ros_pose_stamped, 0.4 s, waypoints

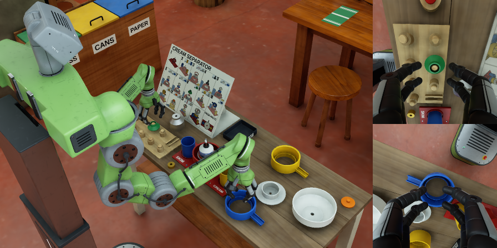R 453 -316 861, 0 0 -100, -39 92 0, 30, tips 19 -23 146, 18 23 147, -18 23 147, -18 -23 146. L 518 303 816, 0 0 -100, 100 0 0, 53, tips 18 35 146, 18 -35 146, -18 -35 146, -18 34 146. Base. Camera -311 -1011 2174, 45 58 -68, 74 -66 -7
right_pose: {position: {x: 0.4534, y: -0.3158, z: 0.8606}, orientation: {x: -0.201, y: 0.980, z: 0.000, w: 0.000}}
right_gripper: {position: 0.0302}
right_thumb: {thumb_x: 0.0188, thumb_y: -0.0232, thumb_z: 0.1465}
right_index: {index_x: 0.0184, index_y: 0.0230, index_z: 0.1469}
right_middle: {middle_x: -0.0184, middle_y: 0.0226, middle_z: 0.1467}
right_ring: {ring_x: -0.0184, ring_y: -0.0227, ring_z: 0.1461}
left_pose: {position: {x: 0.5183, y: 0.3035, z: 0.8159}, orientation: {x: -0.705, y: -0.709, z: 0.000, w: 0.001}}
left_gripper: {position: 0.0534}
left_thumb: {thumb_x: 0.0183, thumb_y: 0.0348, thumb_z: 0.1464}
left_index: {index_x: 0.0184, index_y: -0.0345, index_z: 0.1463}
left_middle: {middle_x: -0.0184, middle_y: -0.0348, middle_z: 0.1462}
left_ring: {ring_x: -0.0184, ring_y: 0.0341, ring_z: 0.1461}
base: {forward: 0.0000, left: 0.0000, turn_left: 0.000}

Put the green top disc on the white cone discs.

right_pose: {position: {x: 0.4535, y: -0.3156, z: 0.8606}, orientation: {x: -0.201, y: 0.980, z: 0.001, w: 0.000}}
right_gripper: {position: 0.0297}
right_index: {index_x: 0.0184, index_y: 0.0229, index_z: 0.1470}
right_middle: {middle_x: -0.0184, middle_y: 0.0219, middle_z: 0.1459}
right_ring: {ring_x: -0.0184, ring_y: -0.0228, ring_z: 0.1461}
left_pose: {position: {x: 0.5174, y: 0.3004, z: 0.7659}, orientation: {x: -0.705, y: -0.709, z: 0.000, w: 0.002}}
left_thumb: {thumb_x: 0.0182, thumb_y: 0.0350, thumb_z: 0.1464}
left_index: {index_x: 0.0184, index_y: -0.0348, index_z: 0.1464}
left_middle: {middle_x: -0.0184, middle_y: -0.0351, middle_z: 0.1462}
left_ring: {ring_x: -0.0184, ring_y: 0.0344, ring_z: 0.1461}
base: {forward: -0.0001, left: 0.0000, turn_left: 0.000}
